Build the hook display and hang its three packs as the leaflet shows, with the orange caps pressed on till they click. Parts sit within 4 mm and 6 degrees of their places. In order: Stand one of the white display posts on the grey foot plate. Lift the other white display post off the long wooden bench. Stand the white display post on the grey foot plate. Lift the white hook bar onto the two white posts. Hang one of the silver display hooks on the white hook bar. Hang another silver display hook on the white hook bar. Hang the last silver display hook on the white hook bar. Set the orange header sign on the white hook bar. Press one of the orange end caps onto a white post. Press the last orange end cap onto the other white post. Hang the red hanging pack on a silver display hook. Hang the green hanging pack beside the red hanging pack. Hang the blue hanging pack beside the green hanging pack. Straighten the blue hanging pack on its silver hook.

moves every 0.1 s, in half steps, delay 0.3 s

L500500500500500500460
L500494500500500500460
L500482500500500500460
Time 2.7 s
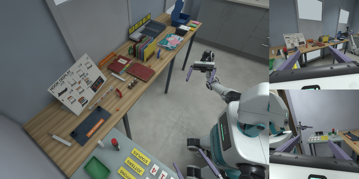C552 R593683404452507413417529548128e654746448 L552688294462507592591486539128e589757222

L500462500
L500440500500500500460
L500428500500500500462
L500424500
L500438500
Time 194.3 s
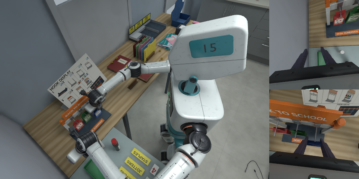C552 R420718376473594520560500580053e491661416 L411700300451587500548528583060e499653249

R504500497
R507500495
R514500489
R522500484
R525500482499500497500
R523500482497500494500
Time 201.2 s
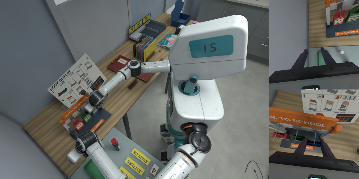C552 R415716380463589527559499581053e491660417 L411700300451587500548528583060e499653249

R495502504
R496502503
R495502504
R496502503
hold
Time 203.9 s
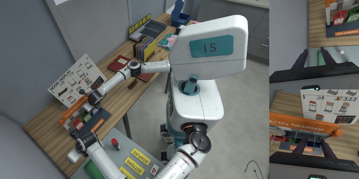C552 R413717382463589527559499581060e491660417 L411700300451587500548528583060e499653249

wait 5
R500498500
R497496501
R495496502
R496500503
R499502502
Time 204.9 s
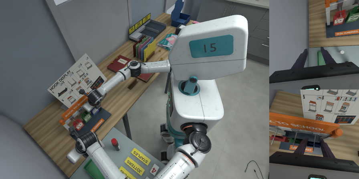C552 R413717382463589527559499581053e491660417 L411700300451587500548528583060e499653249

R499504502
hold
hold
hold
R500500500500500500507
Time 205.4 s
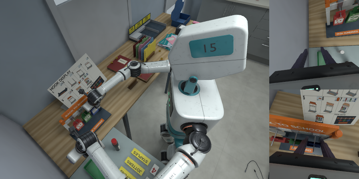C552 R412717382463589527559500581053e491660417 L411700300451587500548528583060e499653249

hold
hold
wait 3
R505498496
R512494490
R522488484
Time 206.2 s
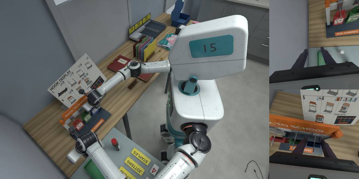C552 R412717382463589527559499581060e491660417 L411700300451587500548528583060e499653249

R530484477
R539480473
R543478468
R547474466497500501500
R552472466493498501520
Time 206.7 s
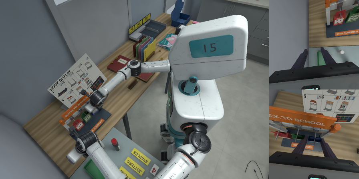C552 R419714377463589527559500581060e491659418 L411700300451587500548528583060e499653249

R558468467487494500500
R565462466481490502500
R572454465474488502500
R577450464470486502500
R581450465467486503500e507514551
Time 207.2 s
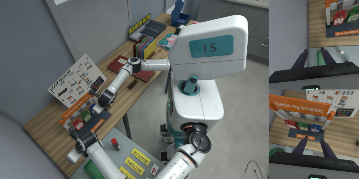C552 R435705368460590517555509583061e491656424 L411700300451587500548527583060e499653249

R579450465467486503500
R571454467470486500500
R562460471475488501500
R544472480482492500500
R526484489489496499500
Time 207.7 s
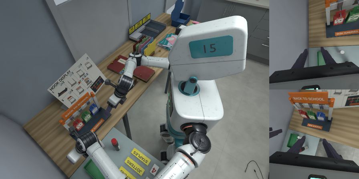C552 R456691358456589484543536583080e493659438 L411700300451587500548527583060e499653249

R510494494496498500500
hold
hold
R500500500
hold
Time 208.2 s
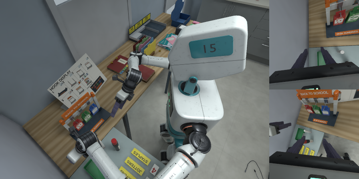C552 R463686355457586474539544581080e494660441 L411700300451587500548528583060e499653249

hold
hold
hold
hold
hold
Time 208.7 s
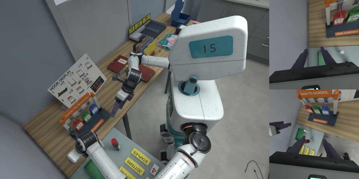C552 R463686355457586474539544581080e494660441 L411700300451587500548528583060e499653249

hold
hold
hold
hold
hold
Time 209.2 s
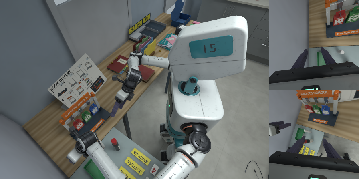C552 R463686355457586474539544581080e494660441 L411700300451587500548528583060e499653249

done
